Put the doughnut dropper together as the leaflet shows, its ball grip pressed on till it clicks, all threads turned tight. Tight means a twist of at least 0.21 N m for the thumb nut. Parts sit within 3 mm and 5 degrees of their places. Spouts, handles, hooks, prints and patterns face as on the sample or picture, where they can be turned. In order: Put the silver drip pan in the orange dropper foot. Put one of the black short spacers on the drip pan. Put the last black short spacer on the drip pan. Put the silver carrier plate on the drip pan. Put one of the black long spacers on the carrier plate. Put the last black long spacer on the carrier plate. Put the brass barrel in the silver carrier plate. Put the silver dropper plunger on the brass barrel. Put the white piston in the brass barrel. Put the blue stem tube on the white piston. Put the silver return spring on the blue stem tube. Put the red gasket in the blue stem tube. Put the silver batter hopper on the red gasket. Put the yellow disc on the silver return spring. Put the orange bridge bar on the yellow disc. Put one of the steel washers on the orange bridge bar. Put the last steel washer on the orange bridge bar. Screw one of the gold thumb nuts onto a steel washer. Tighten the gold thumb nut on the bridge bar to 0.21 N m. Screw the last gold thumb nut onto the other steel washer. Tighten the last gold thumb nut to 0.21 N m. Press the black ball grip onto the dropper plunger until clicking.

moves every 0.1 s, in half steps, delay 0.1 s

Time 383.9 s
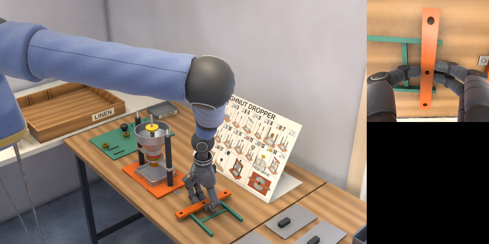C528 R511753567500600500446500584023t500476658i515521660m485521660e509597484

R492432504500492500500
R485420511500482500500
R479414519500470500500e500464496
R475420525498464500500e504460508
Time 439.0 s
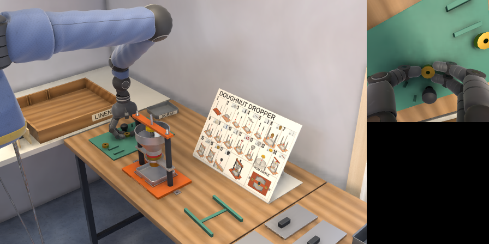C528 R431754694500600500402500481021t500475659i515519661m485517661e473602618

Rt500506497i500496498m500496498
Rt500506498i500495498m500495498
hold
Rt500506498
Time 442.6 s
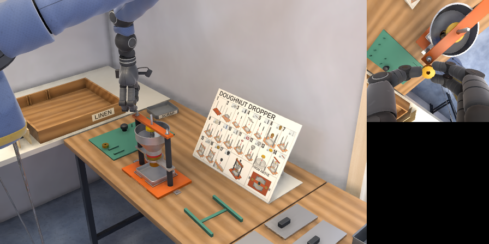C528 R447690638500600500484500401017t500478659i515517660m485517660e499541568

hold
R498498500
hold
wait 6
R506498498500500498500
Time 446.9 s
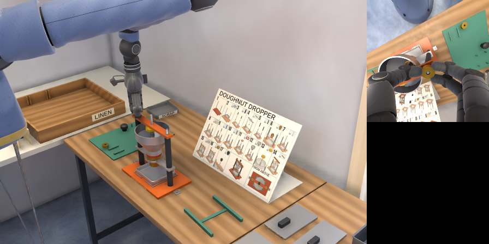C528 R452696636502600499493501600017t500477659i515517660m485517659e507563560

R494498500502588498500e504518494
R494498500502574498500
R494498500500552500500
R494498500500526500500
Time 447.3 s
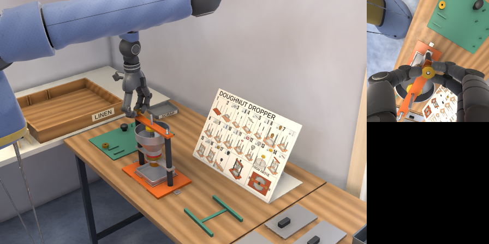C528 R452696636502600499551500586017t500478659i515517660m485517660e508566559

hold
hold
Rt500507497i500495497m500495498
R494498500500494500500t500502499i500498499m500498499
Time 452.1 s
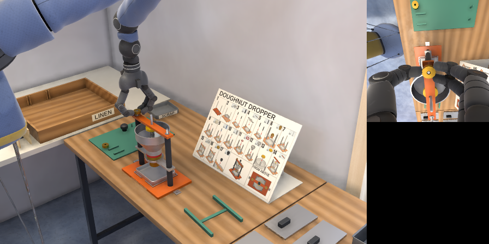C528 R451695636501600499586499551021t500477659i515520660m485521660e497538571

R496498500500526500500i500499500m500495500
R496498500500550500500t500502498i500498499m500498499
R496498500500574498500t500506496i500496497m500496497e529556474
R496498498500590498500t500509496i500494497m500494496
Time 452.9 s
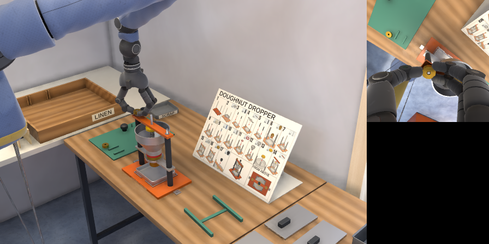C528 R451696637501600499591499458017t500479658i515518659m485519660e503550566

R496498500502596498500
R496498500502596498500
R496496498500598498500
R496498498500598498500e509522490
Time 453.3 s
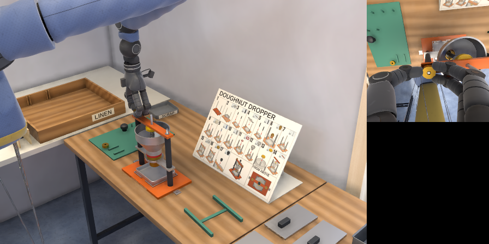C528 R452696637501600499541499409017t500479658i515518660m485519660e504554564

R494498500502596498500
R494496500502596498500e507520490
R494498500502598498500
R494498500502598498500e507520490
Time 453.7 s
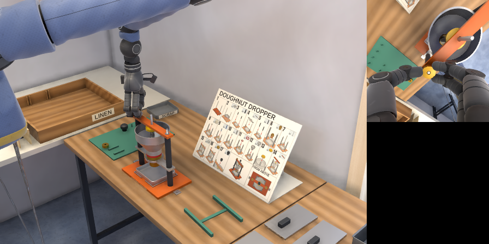C528 R452696637501600499470499404017t500479658i515518660m485519660e506559562

R494496500500596498500
R494498500500596498500e504514496
R494498500502594498500e502502496
R492496500502592498500
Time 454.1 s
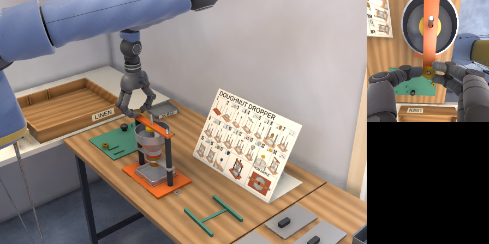C528 R452696637501600499415500447017t500479658i515517660m485518659e507562561

R494498500500590498500e504514496
R494498500500594498500
R494496502502596498500e504518494
R494498502502596498500
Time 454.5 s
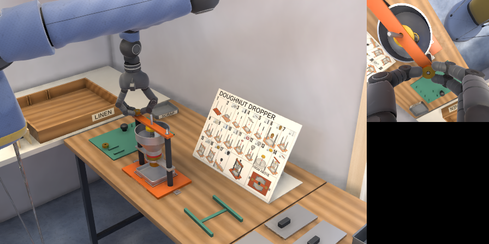C528 R452696636501600499401502514017t500478658i515517659m485518659e507564560

R494498502502598498500e506520492
R494496502502598498500
R494498502502598498500e504520494
R494498502502596500500
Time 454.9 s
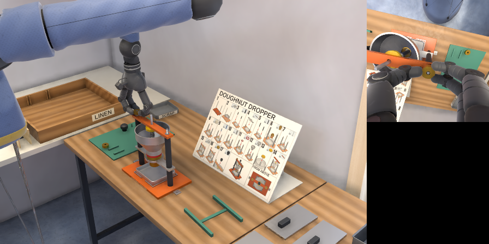C528 R452696636502600499435502576017t500478658i515516659m485518659e508568559

R494496502502596500500e503518490
R494498502500598498500
R494498502500596498500
R494496502502594498500e502512496
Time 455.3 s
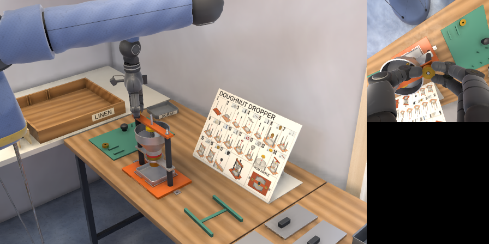C528 R452696636502600498500502600017t500478658i515516659m485518659e509572558

R494498502502584498500e500490500
R494498502502568500500
R494496502500540500500
R496496500500516500500
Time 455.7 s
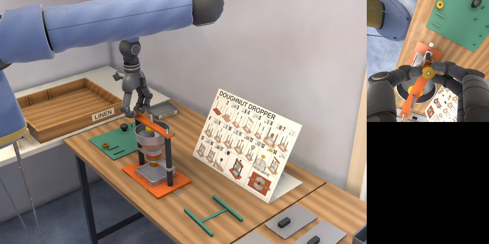C528 R451696636501600499554500584017t500478658i515516659m485518660e509572558

hold
hold
Rt500507497i500496498m500495498
R496498500500494500500t500503499i500498500m500498500
R498496500500472500500t500499500i500501500m500501500
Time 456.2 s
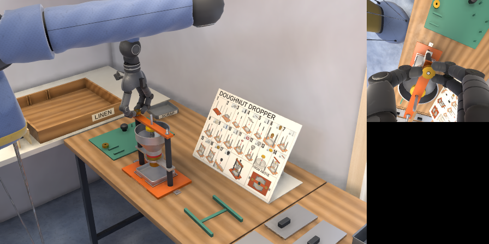C528 R451696636501600499557500582017t500478658i515517659m485518660e509573557

R498496500500448500500t500498500i500502500m500502500e498488500
R498498500498424500500t500497499i500503499m500503499
R498498502498410500500t500496500i500504500m500504500
R498498500498404500500i500503500m500504500e498488502
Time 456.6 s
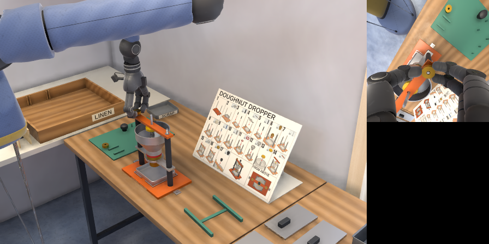C528 R452696636501600499525501597022t500476658i515519660m485520660e509570558

R498498500498404500500t500497500
R498496500498404502500t500499500i500502500e498482500
R498496500498402502500t500501500i500502500
R498496500500402502500i500502500e498482498
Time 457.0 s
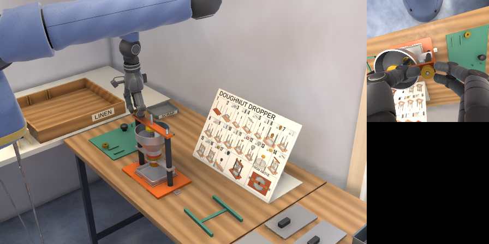C528 R452696636501600498456502590028t500472658i515522660m485524660e508567559

R498498500500404500500
R498498500498404500500
R496498502498402500500i500501500e494484508
R496496502498402502500
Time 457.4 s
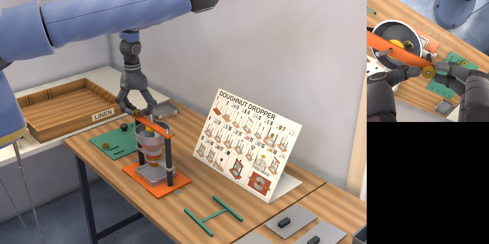C528 R452696636502600499407502538028t500474658i515524660m485524660e507563560

R496496500498404502500e496480502
R498496500500404502500
R498496502500404500500
R496498500498402500500e494482508
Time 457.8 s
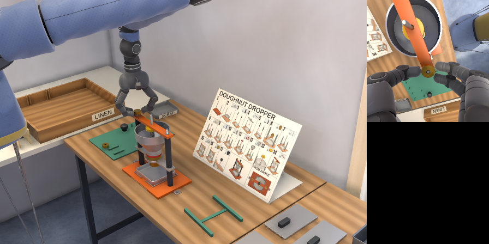C528 R452695637501600499406501467028t500474658i515525660m485524660e506559562

R496498500498402500500
R496498502498404500500e494480506
R496498500498404502500
R496496500498402502500e494480504
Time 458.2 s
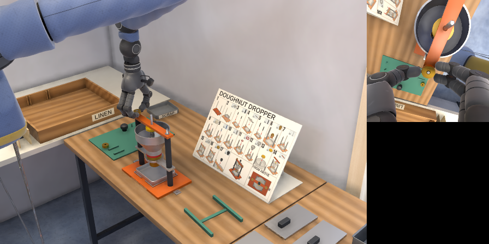C528 R452696637502600499451500413028t500474658i515525660m485524660e504554564

R498496498498404502500
R496496500500404502500e492478504
R494498498500404500500
R494496500498402500500
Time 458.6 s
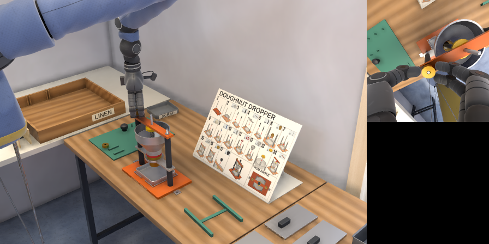C528 R452696637501600499520499402028t500474658i515525660m485524660e502549566

R496498500498402502500e492480506
R498498498498402502500
R498496498498404500500
R496496498498404500500
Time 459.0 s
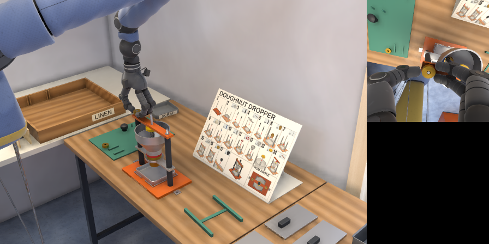C528 R451696637501600499580498440028t500474658i515525660m485524660e500544568

R496498500498402502500e492482506
R498498500498402502500
R498496500500406502500
R496498498500420502500e511516485
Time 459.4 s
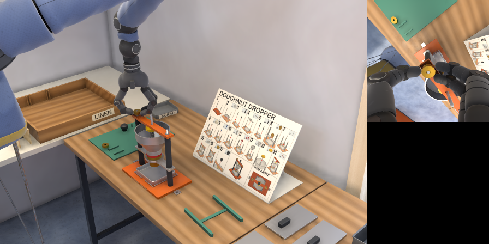C528 R451695637502600499600499508028t500474658i515525660m485524660e498540571

R498498498498438500500
R498498498498466500500
R496496502
hold
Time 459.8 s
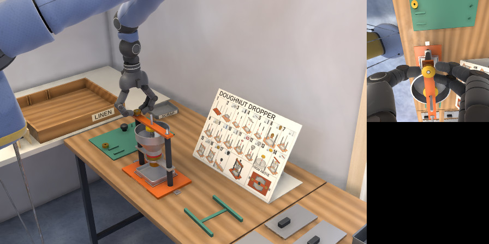C528 R451695636501600499586499551028t500474658i515525660m485524660e498541570

hold
hold
Rt500501500m500499500
Rt500505500i500495500m500495500
hold
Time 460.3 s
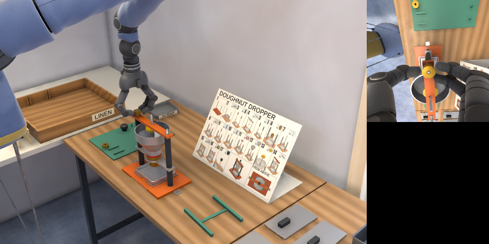C528 R451695636501600499586500551028t500474658i515525660m485524660e498541570

Rt500504500m500495500
R498498500500506500500t500498500i500495500m500495500
R498498502502528500500i500495500m500500499
R496498502502552498500t500501499i500499500m500499499
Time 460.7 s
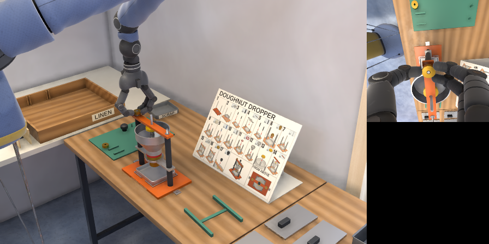C528 R451695636501600499588500548020t500476659i515519660m485519661e498541570

R496498500500574498500t500505498i500498498m500497498
R496498498500588498500t500509496i500496497m500493497
R496498500502594498500
R498496500502596498500t500508496i500494497m500492497e511526487
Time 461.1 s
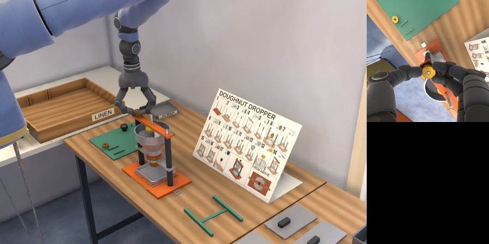C528 R451696637501600499600499493018t500478658i515518659m485518660e501545568

R496496500502598498500t500508497
R496496500502598498500e509522490
R496496500502598498500
R496498500502596498500
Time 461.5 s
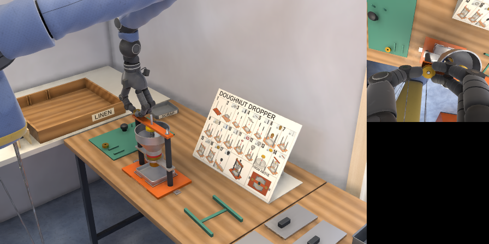C528 R452696637501600499570498429017t500478658i515517659m485518660e503550566

R496498500502596498500e511524485
R496496500502598498500
R496496500502598498500e507522490
R496498500502598498500
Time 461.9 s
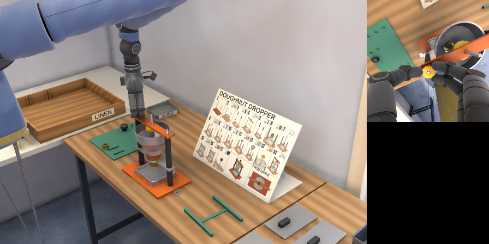C528 R452696637501600499506499400017t500478658i515517659m485518660e505555564

R496498500502596498500e509522488
R496496500502596498500
R496496500502598498500e507522490
R496498500500598498500
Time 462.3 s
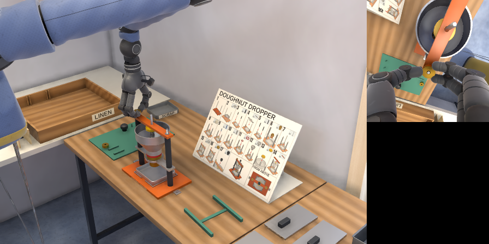C528 R452696637501600499439500421017t500478658i515517659m485518660e506559561

R494498500500596498500e508520492
R496496500502596498500
R496496500502598498500e505518490
R494498500502598498500
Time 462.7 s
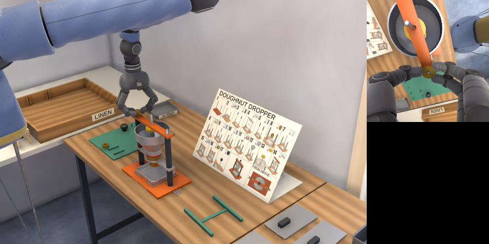C528 R452696636501600499402501481017t500478658i515517659m485518659e507564560

R494498502502596498500
R496496502502596498500e504518494
R496496502502598500500
R494498502500598500500e504518494
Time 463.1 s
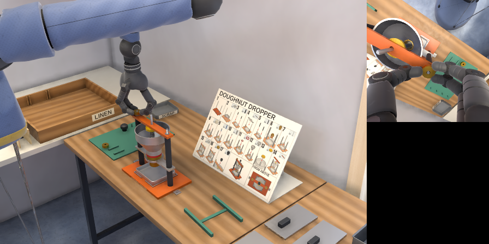C528 R452696636502600499414502550017t500478659i515517659m485517660e508567559

R496498502500598498500
R496496502500596498500
R494496502502596498500e504518492
R496498502502598498500
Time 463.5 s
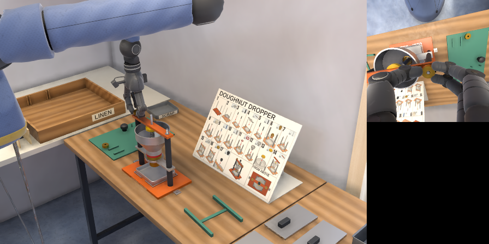C528 R452696636501600499468502595017t500478659i515517659m485517659e509572558

R496496502502598498500e504516492
R496496502502594500500i500495498e500504496
R496498502500580500500e498476502
R496498502500562498500
